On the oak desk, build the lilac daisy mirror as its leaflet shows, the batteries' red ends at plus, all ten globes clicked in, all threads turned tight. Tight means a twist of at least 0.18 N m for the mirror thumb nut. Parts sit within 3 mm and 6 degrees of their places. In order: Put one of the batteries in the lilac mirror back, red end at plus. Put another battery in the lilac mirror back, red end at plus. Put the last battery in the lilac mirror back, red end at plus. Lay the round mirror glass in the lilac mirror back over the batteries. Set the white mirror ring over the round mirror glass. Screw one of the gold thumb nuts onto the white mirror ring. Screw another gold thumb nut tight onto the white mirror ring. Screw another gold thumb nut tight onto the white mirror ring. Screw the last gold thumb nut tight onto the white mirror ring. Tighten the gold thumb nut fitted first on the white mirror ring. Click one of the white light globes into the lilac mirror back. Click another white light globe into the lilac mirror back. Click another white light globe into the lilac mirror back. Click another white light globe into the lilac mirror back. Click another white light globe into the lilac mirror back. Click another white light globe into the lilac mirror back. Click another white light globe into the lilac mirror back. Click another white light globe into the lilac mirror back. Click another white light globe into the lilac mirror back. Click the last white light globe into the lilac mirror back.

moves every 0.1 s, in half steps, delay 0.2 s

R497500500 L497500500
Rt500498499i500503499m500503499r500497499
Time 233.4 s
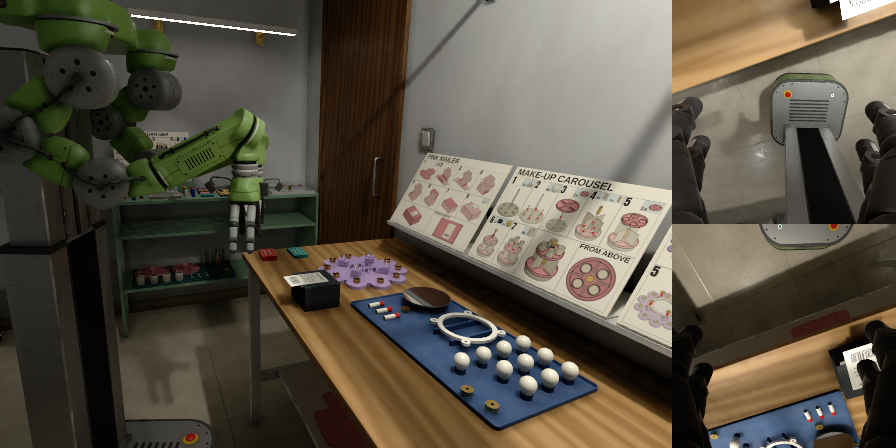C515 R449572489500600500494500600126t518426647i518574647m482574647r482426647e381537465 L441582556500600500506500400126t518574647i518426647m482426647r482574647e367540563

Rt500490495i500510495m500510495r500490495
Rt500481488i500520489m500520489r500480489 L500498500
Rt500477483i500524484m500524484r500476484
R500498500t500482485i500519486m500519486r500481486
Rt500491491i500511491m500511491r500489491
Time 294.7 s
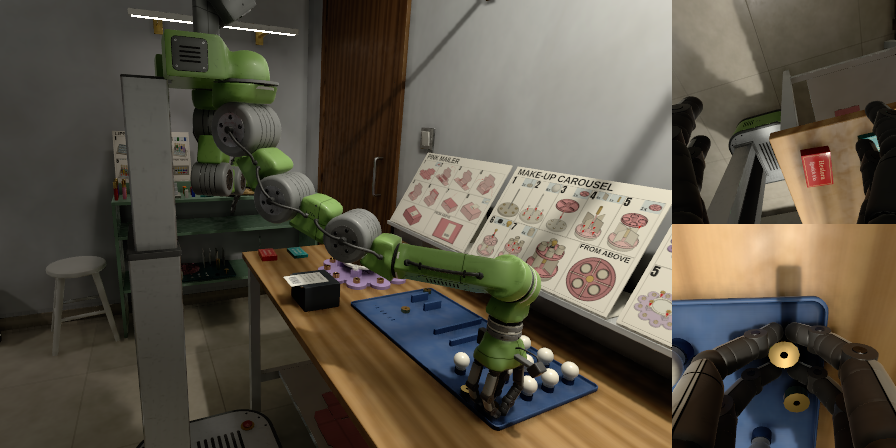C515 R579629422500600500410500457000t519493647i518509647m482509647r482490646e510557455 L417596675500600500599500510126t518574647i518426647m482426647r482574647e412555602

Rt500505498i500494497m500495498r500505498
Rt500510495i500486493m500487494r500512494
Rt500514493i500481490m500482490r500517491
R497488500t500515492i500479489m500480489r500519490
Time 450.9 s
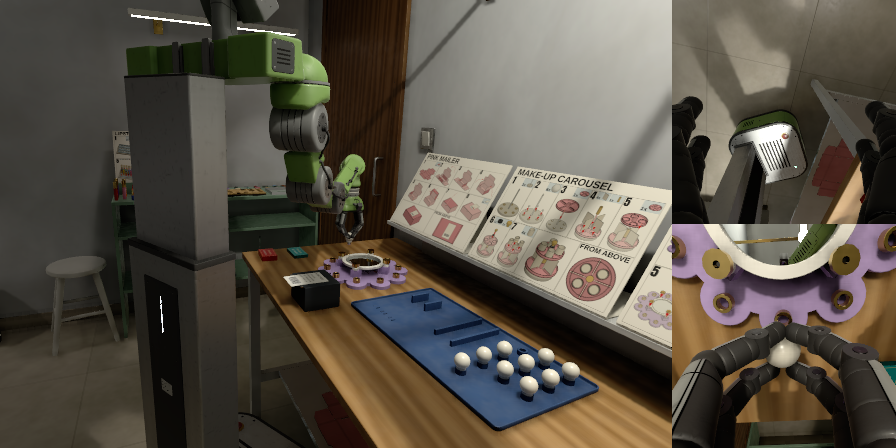C515 R517607631500600500407500462000t520495645i518508646m482509646r482488647e496558558 L356596652500600500582500557126t518574647i518426647m482426647r482574647e387557585

Re500466500
Re500466500
Re500466500
R502498496
R502498493
hold
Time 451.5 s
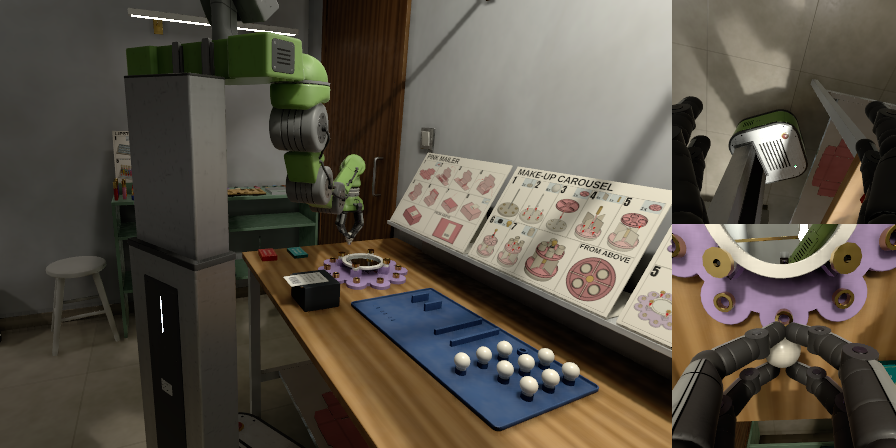C515 R517607631500600500407500462000t520495645i518508646m482509646r482488647e496558557 L356596652500600500582500557126t518574647i518426647m482426647r482574647e387557586

R502500496
hold
hold
R499514496e501516504
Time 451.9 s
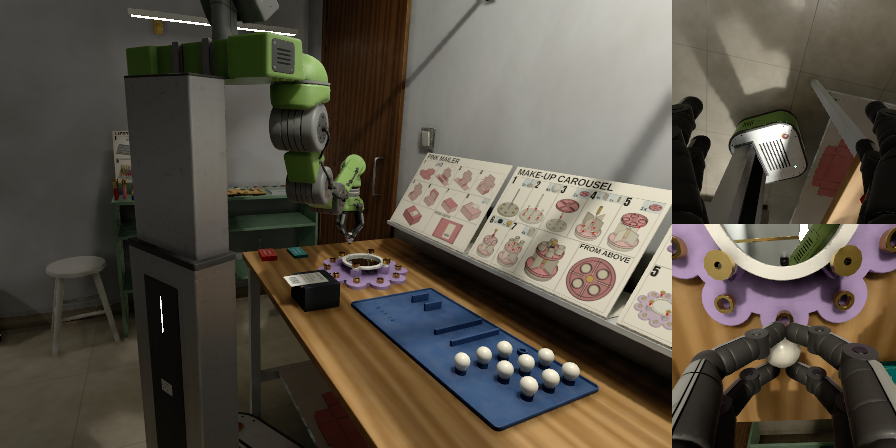C515 R517607630500600500407500462000t520495645i518508646m482509646r482488647e496558557 L356596652500600500582500557126t518574647i518426647m482426647r482574647e387557586

R498532494
R498544494
R499540498500500500500
R498536497
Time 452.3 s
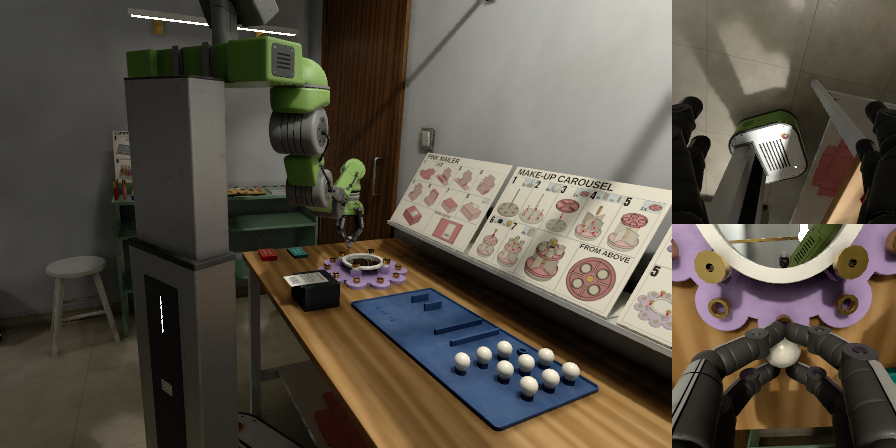C515 R517612630500600500407500462000t520495645i518508646m482509646r482488647e496561557 L356596652500600500582500557126t518574647i518426647m482426647r482574647e387558586

R500524497
hold
R500502497
hold
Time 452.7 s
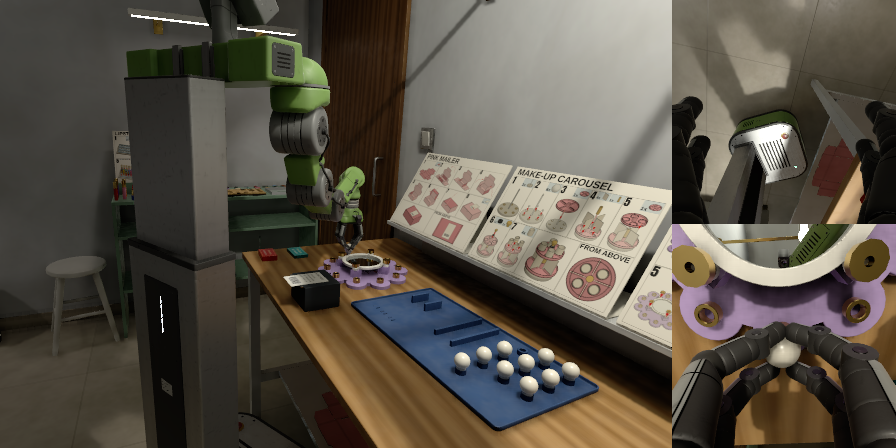C515 R517618630500600500407500462000t520495645i518508646m482509646r482488647e495564556 L356596652500600500582500557126t518574647i518426647m482426647r482574647e387557586

hold
R500508497
R500516497
R500520497
R501524494
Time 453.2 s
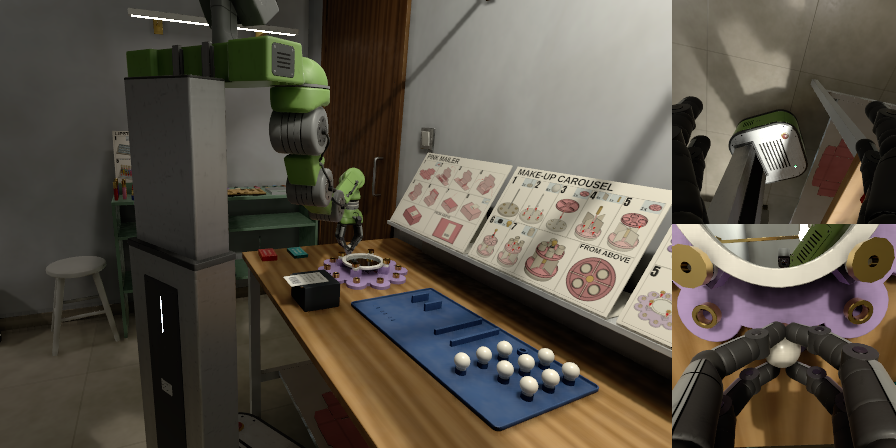C515 R517619630500600500407500462000t520495645i518508646m482509646r482488647e495564556 L356596652500600500582500557126t518574647i518426647m482426647r482574647e387557586

R501524494
R502522496
R502516496
R502508496
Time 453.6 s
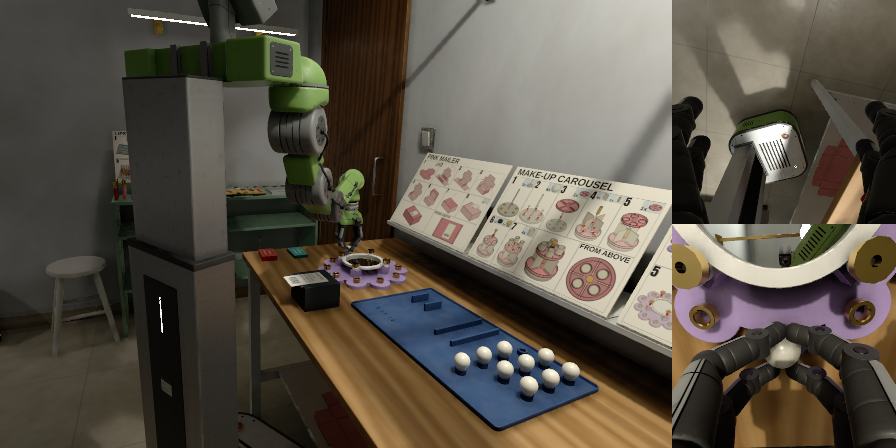C515 R517620630500600501407501462000t520495644i518508645m482509646r482489647e495564556 L356596652500600500582500557126t518574647i518426647m482426647r482574647e387557586

R502500496
R502494496
hold
hold
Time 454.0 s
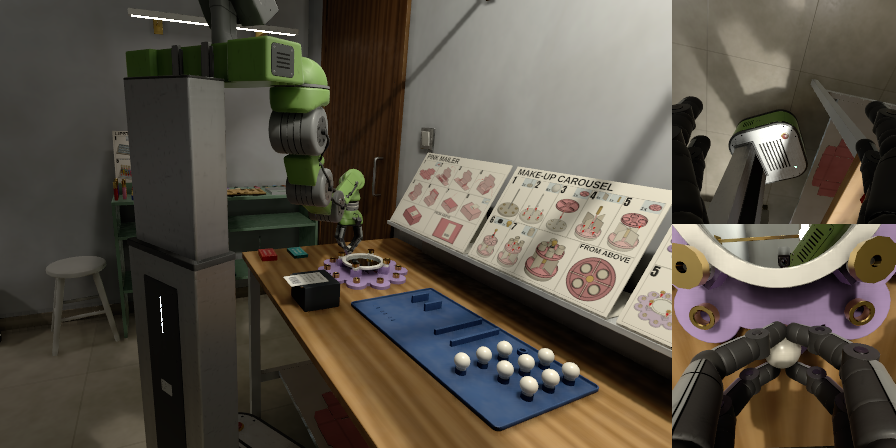C515 R517620630500600500407500462000t520495644i518509646m482509646r482489647e495564556 L356596653500600500582500557126t518574647i518426647m482426647r482574647e387558586

Ri500482491m500483491r500520490
Rt499502498i500489494m500490494r500513493
R500478497t499491501i500503499m500503499r500500498
R502458493t499484502i500512501m500512501r500491500
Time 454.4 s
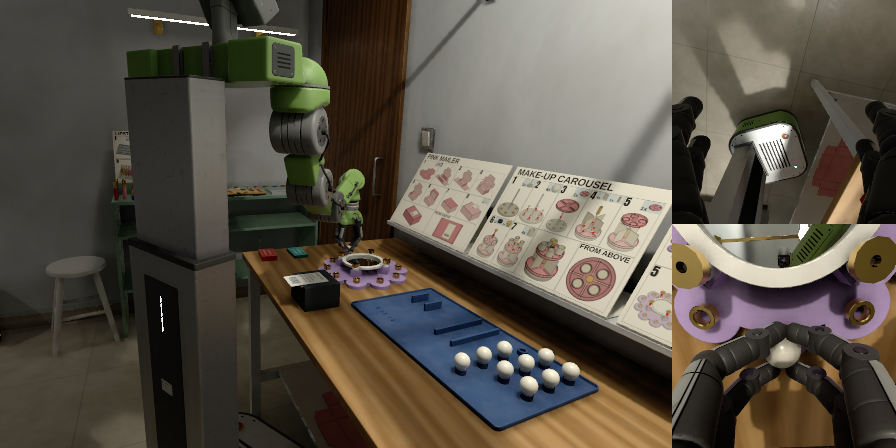C515 R517620630500600500407500462000t520495644i518509646m482509646r482489647e495564556 L356596652500600500582500557126t518574647i518426647m482426647r482574647e387557586

R514440472t499483502i500514501m500514501r500489500
R526444445t499490501r500490501
R540462420498498501500m500505501r500495501
R548480404i500501500m500501500
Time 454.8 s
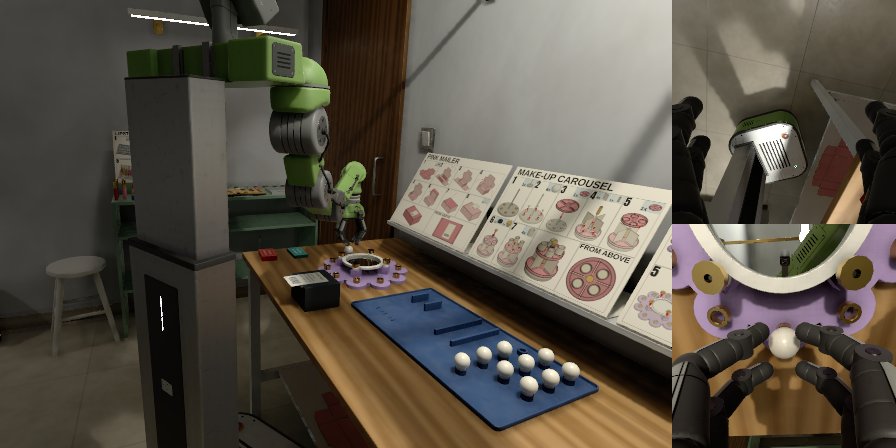C515 R519611627500600501407501462024t519479646i518519646m482519646r482480646e496564555 L356596652500600500582500557126t518574647i518426647m482426647r482574647e387557586

R553494395
R553498395r500501500
R552500396497498500500
R552502396
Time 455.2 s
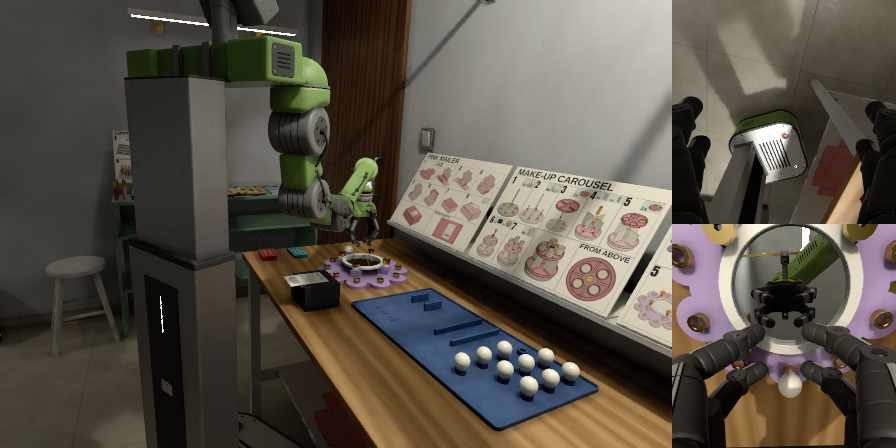C515 R528607608500600501408500462029t519478646i518522646m482522646r482477647e498567542 L356596652500600500582500557126t518574647i518426647m482426647r482574647e387557586

R553502395
R553502395
R553500395
R552502393498498501500
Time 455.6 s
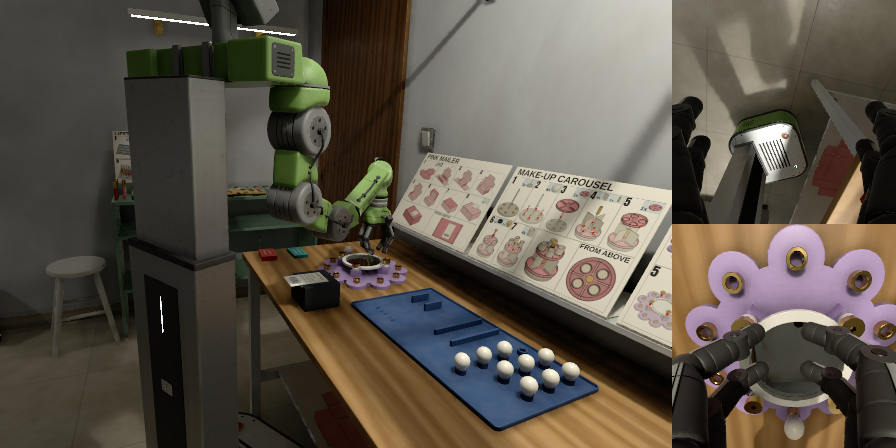C515 R539607587500600501408501461028t519478646i518522646m482522646r482478647e498570528 L356596652500600500582500557126t518574647i518426647m482426647r482574647e387557586

R552502393
R553502395
R553500395
R553500395
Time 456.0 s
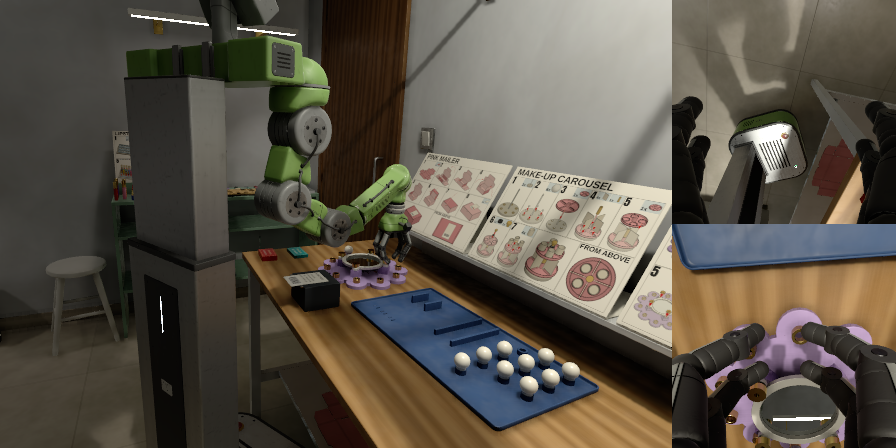C515 R550607566500600501408500460028t519478646i518522646m482522646r482478647e497570517 L356596652500600500582500557126t518574647i518426647m482426647r482574647e387557586

R553500395497498500500
R553502395
R552502393
R552500396
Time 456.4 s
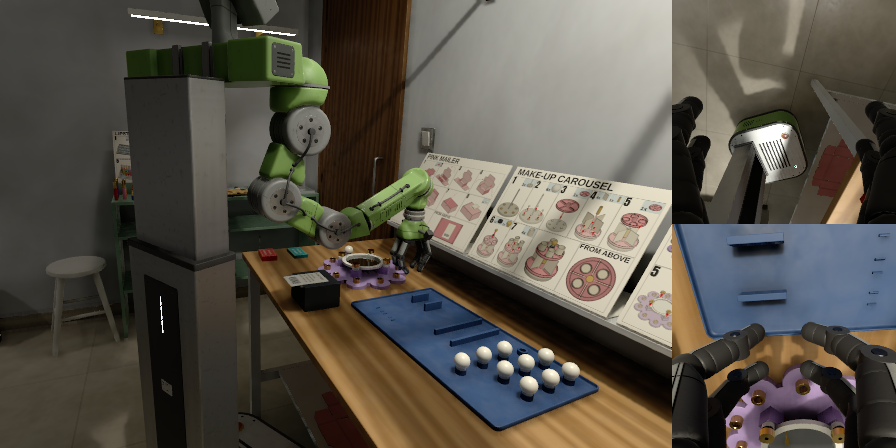C515 R561607545500600501409500459028t519478646i518522646m482522646r482478647e497569510 L356596652500600500582500557126t518574647i518426647m482426647r482574647e387557586

R552500396499498498500
R552500396
R550500394
R552500396
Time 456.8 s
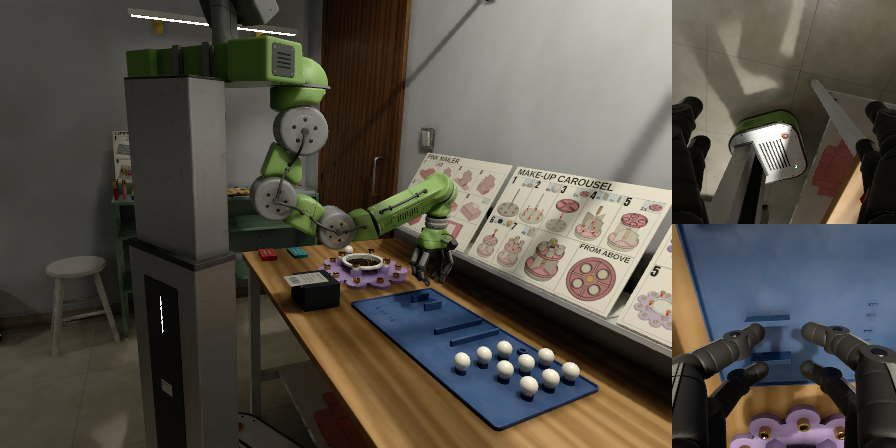C515 R572607524500600501409500459028t519478646i518522646m482522646r482478647e500567505 L356596652500600500582500557126t518574647i518426647m482426647r482574647e387557586

R552500396
R552500396
R552498396499498498500
R552500396
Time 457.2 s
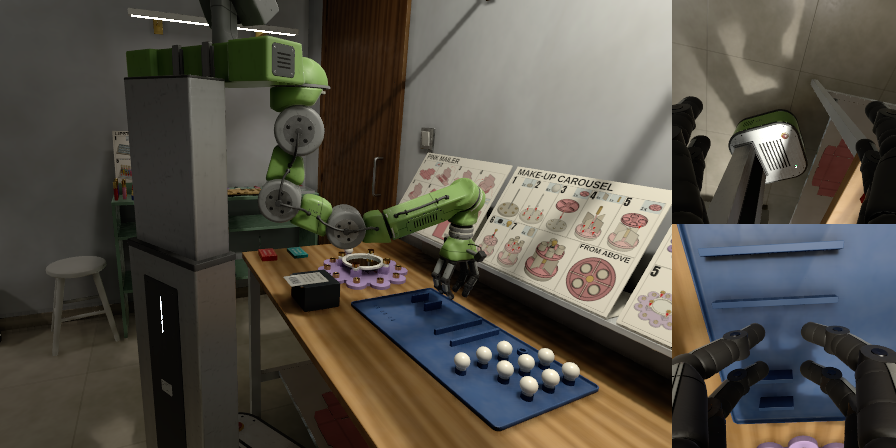C515 R582607503499600501409500458028t519478646i518522646m482522646r482478647e507565501 L356596652500600500582500557126t518574647i518426647m482426647r482574647e387557586

R552500396
R552504396
R550510400
R545518411499498498500
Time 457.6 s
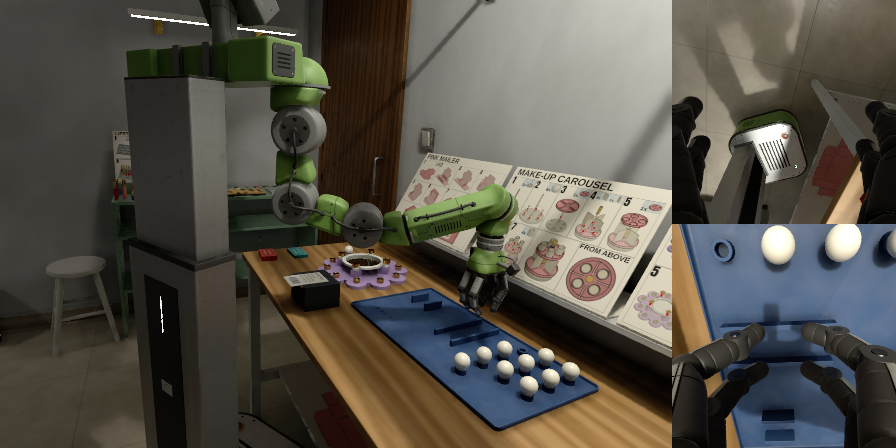C515 R593608482499600501409500458028t519478646i518522646m482522646r482478647e518562494 L356596652500600500582500557126t518574647i518426647m482426647r482574647e387557586

R530526437
R514530469
R503524490
R500510497
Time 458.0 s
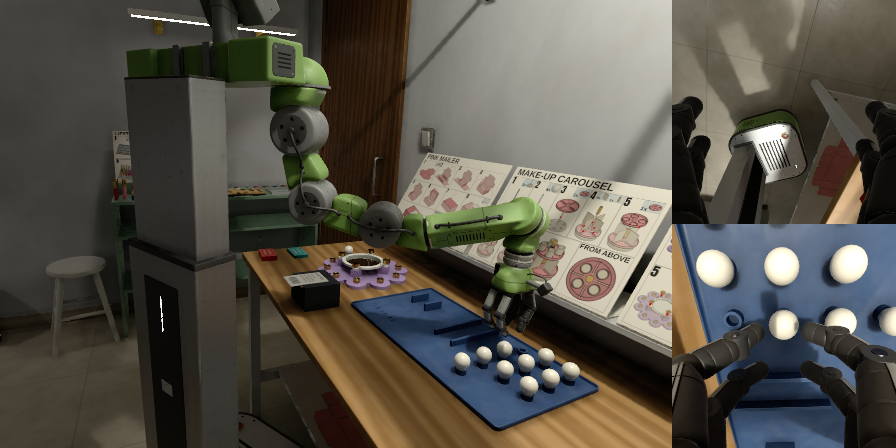C515 R601612466499600501410499457028t519478646i518522646m482522646r482478647e528559486 L357596652500600500582500557126t518574647i518426647m482426647r482574647e387557586

hold
R499500498499500498500
hold
hold
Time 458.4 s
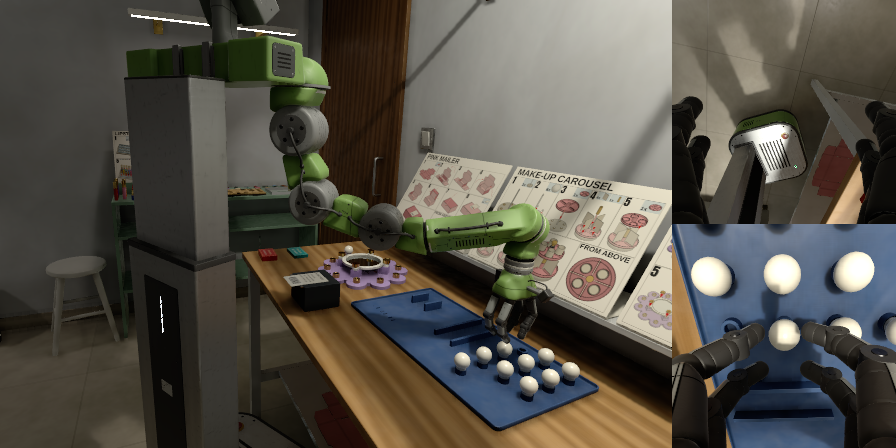C515 R602615466500600500410500457028t519478646i518522646m482522646r482478647e528560485 L356596652500600500582500557126t518574647i518426647m482426647r482574647e387557586

hold
hold
R496498501
R494498502
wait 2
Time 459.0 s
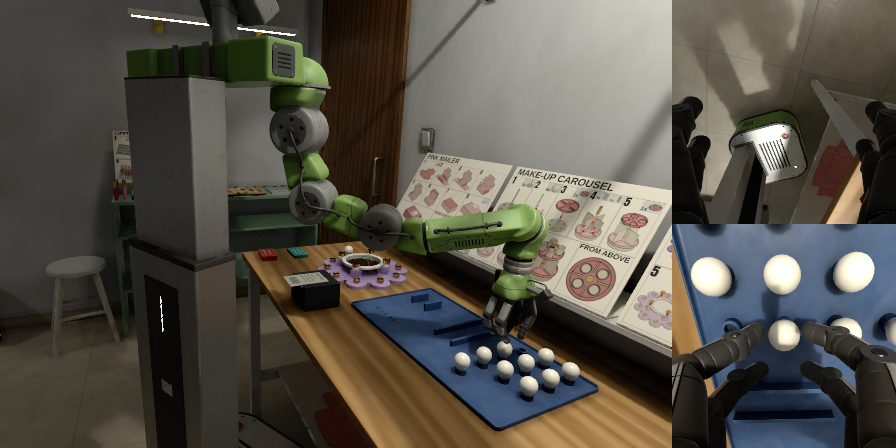C515 R601615466500600500410500457028t519478646i518522646m482522646r482478647e528561486 L357596652500600500582500557126t518574647i518426647m482426647r482574647e387558586

hold
R499514498
R499528496
R498536497
R498532497
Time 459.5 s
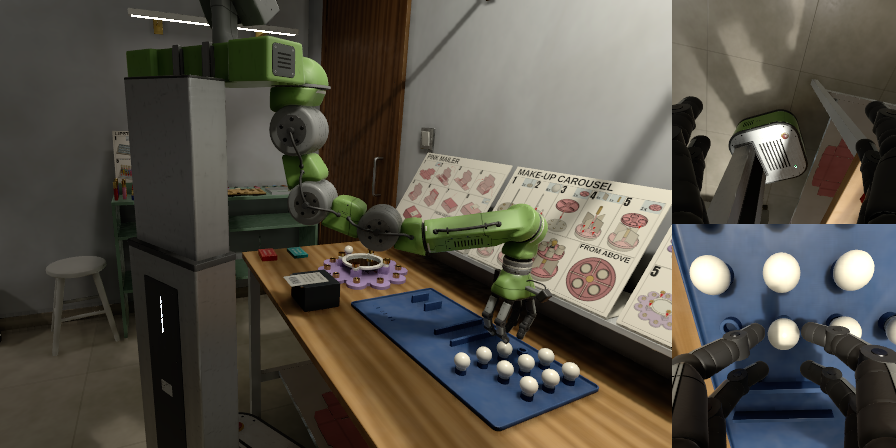C515 R601616466500600500410500457028t519478646i518522646m482522646r482478647e527561486 L356596652500600500582500557126t518574647i518426647m482426647r482574647e387558586

R497520500
hold
hold
Rt500502500i500498500m500498500r500503499
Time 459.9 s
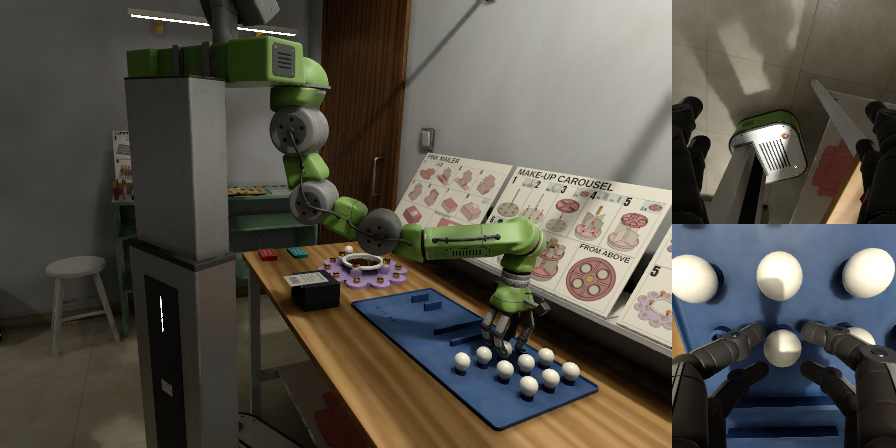C515 R601622466500600500410500457028t519478646i518522646m482522646r482478647e527564486 L357596652500600500582500557126t518574647i518426647m482426647r482574647e387558586

Rt500504500i500496500m500496500r500506499
Ri500496500m500496500r500505500
Rt500504500i500496500m500496500r500504500
Rt500504500i500496500m500496500r500504500
Rt500504500i500496500m500496500r500505500
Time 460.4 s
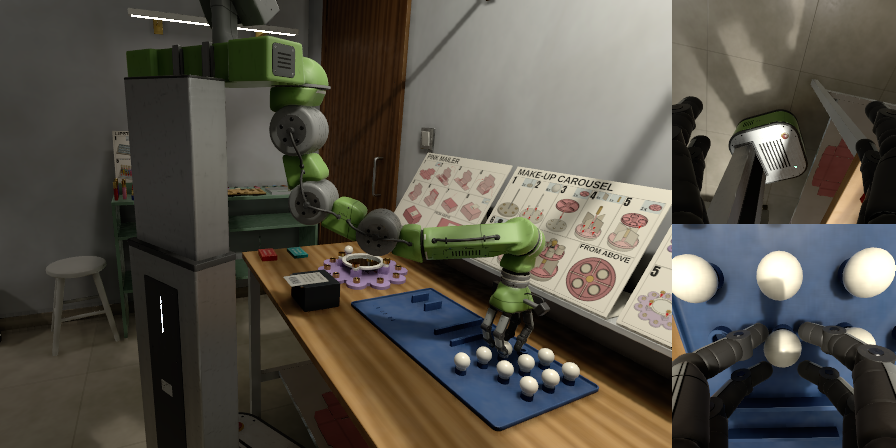C515 R601622466500600500410500457022t519481646i518519646m482519646r482482646e527564486 L357596652500600500582500557126t518574647i518426647m482426647r482574647e387558586

Rt500504500i500496500m500496500
Rt500504500i500495500m500496500r500504500
Rt500504500m500496500r500505500
Rt500504500i500495500m500495500
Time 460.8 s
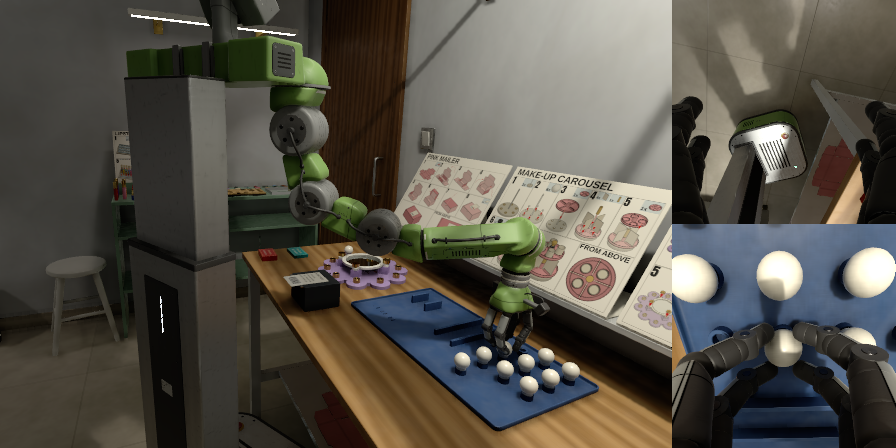C515 R601622466500600500410500457013t519486646i518515646m482514646r482487646e527564486 L357596652500600500582500557126t518574647i518426647m482426647r482574647e387558586

Rt500504500i500501500m500495500r500505500
R499500498t500504500i500501500m500495500r500506500
Rt500505500m500494499r500507499
Rt500505500m500494499
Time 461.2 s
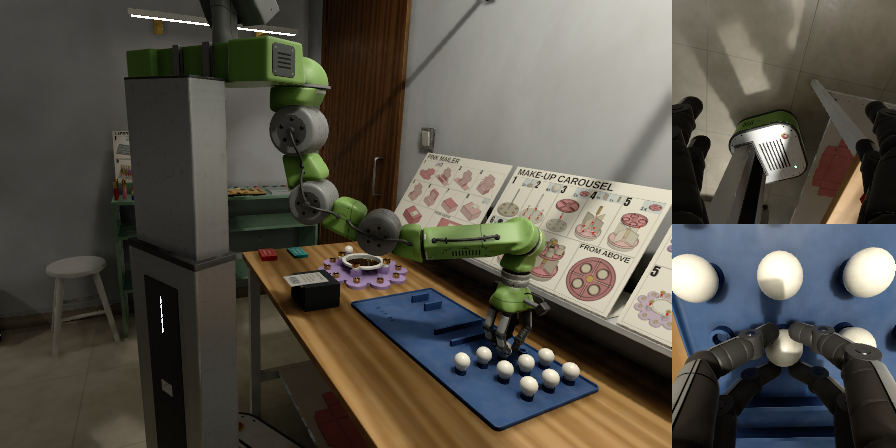C515 R601622466500600500410500457007t519489647i518512647m482511647r482489647e527564486 L356596652500600500582500557126t518574647i518426647m482426647r482574647e387558586

Rt500503498i500494498m500493497r500507497
Rt499508495i500486494m500486493r500514493
Rt499514493i500478491m500477489r500522489
Rt499515493i500478490m500477488r500524488
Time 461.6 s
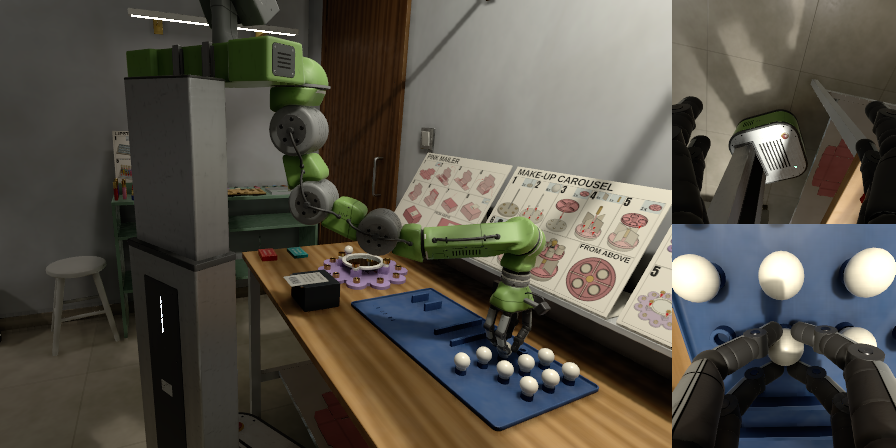C515 R601622466500600500410500457005t519492647i518513647m482510648r482492648e527563486 L356596652500600500582500557126t518574647i518426647m482426647r482574647e387558586

R499498498
R499480498r500523488
R498458501t499511495i500480491m500480490r500520490
R493428510t499509496i500483493m500483492r500517492
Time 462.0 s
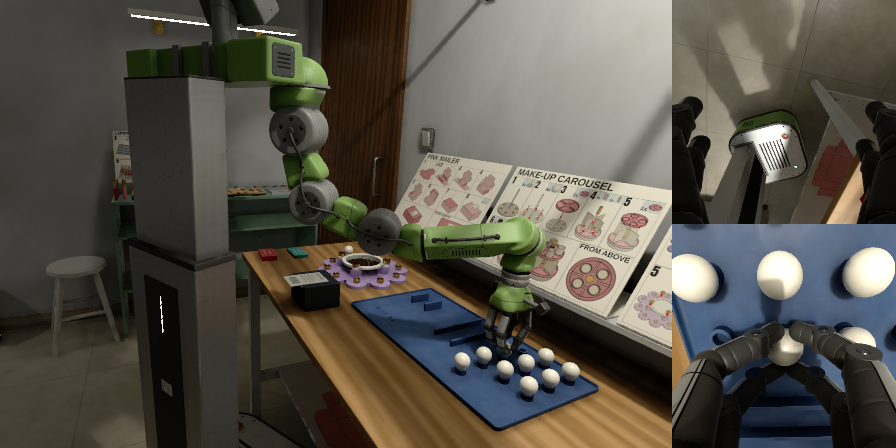C515 R601622466500600500410500457003t520493646i518512647m482508647r482493647e527563486 L356596652500600500582500557126t518574647i518426647m482426647r482574647e387558586

R485410526t499510495i500482492r500518491
R474416555t499511495i500480491m500481490r500520490
R463436581501502502500t499512494i500478490m500479489r500522489
R456462598t498513494i500477489m500478489r500523488
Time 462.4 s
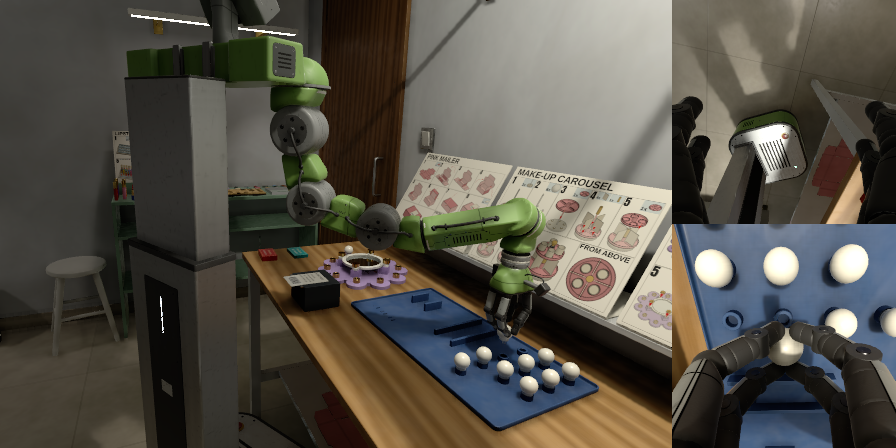C515 R600609468501600500410500457003t520494646i518512647m482508647r482493647e526560487 L357596652500600500582500557126t518574647i518426647m482426647r482574647e387558586

R454480605r500522488
R451494607
R451498607
R450500606501502502500
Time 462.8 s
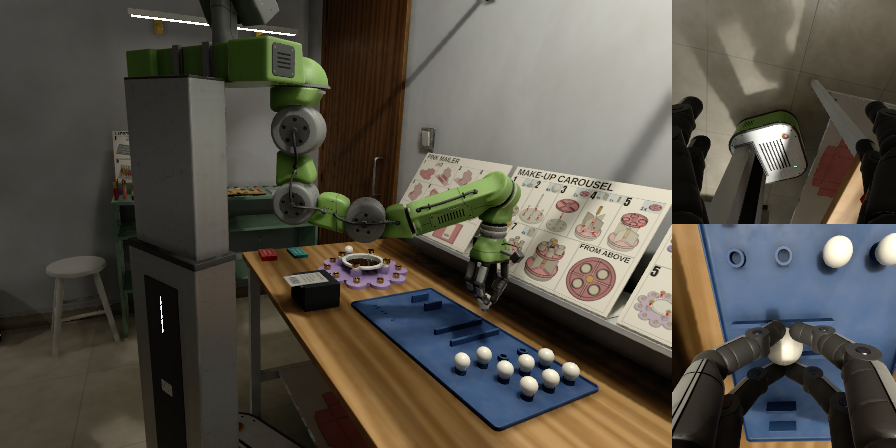C515 R592600487501600500409501458002t521494646i518512647m482506647r482494647e518559495 L356596652500600500582500557126t518574647i518426647m482426647r482574647e387558586

R450500606
R447500605
R445500607
R444502605
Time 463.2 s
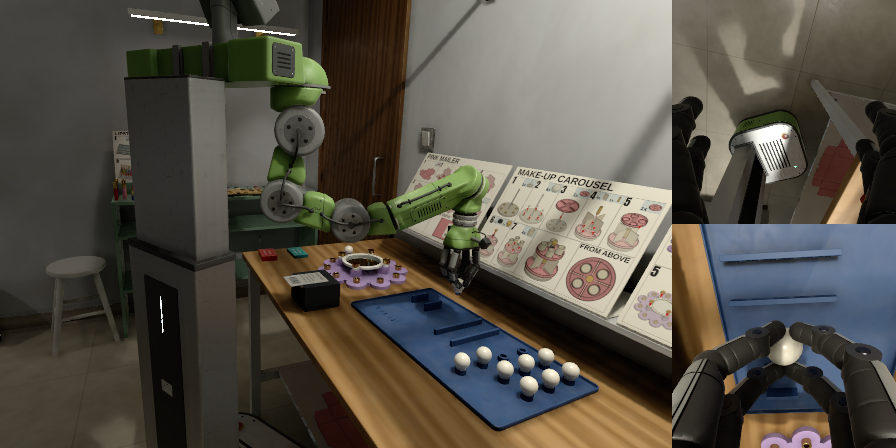C515 R582600508501600499409501459002t521494646i518512647m482506647r482494647e509561502 L356596652500600500582500557126t518574647i518426647m482426647r482574647e387558586

R443502603
R442500602501502502500
R440500600
R438500600
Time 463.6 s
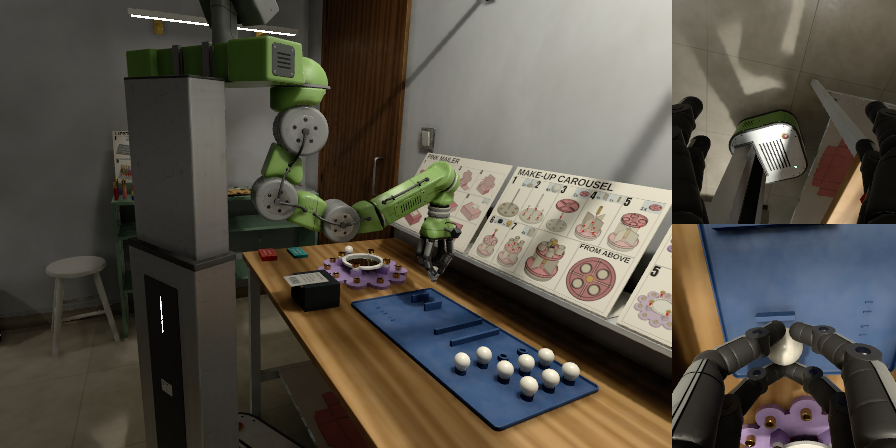C515 R571600530501600499409500459002t521494646i518512647m482506647r482494647e502563507 L356596652500600500582500557126t518574647i518426647m482426647r482574647e387558586

R436500598
R435500597
R434500595
R433498593503502500500
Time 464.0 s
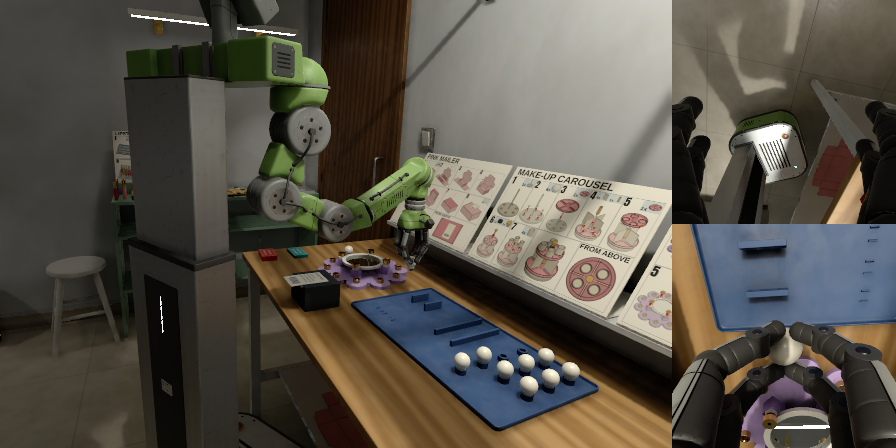C515 R558600551501600499409500459002t521494646i518512647m482506647r482494647e498564512 L356596652500600500582500557126t518574647i518426647m482426647r482574647e387558586

R430500593
R428500590501502502500
R426500588
R422498586
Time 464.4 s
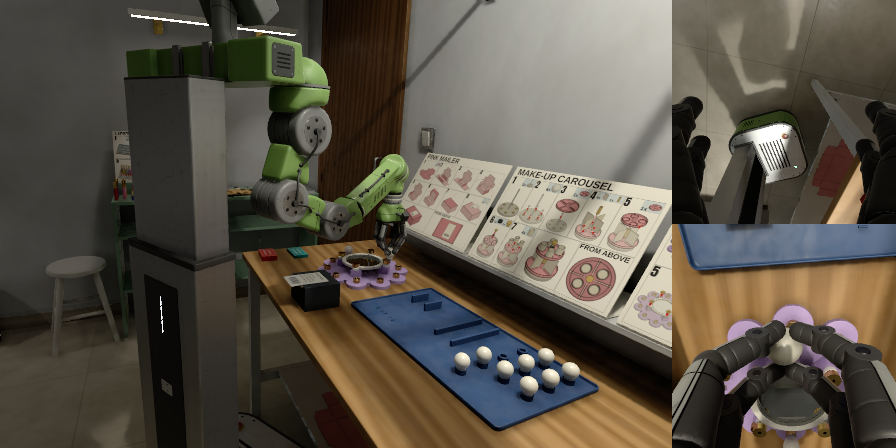C515 R544600570501600499408501460002t521494646i518512647m482506647r482494647e496565518 L356596652500600500582500557126t518574647i518426647m482426647r482574647e387558586

R421498585
R421498585504502502500
R421498585
R423500583
